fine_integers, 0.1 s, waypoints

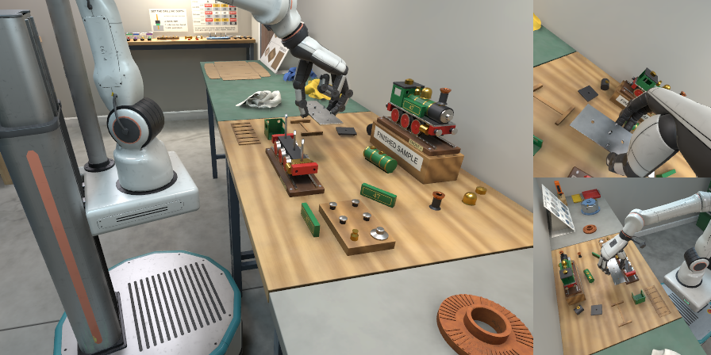R 506 -197 982, 1 0 -100, 97 -23 1, 54, tips 22 28 177, 33 104 178, 9 103 178, -14 60 79, -31 59 72. Base. Camera -11 -928 1260, 39 78 -48, 90 -44 1
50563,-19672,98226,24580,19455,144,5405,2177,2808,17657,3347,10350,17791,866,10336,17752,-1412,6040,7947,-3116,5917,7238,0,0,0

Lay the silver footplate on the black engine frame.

48890,-21857,99355,24559,19557,-32,3927,2371,5602,17052,3268,8884,17495,821,8985,17367,-1424,6028,7961,-2991,5815,7393,-59,18,-1
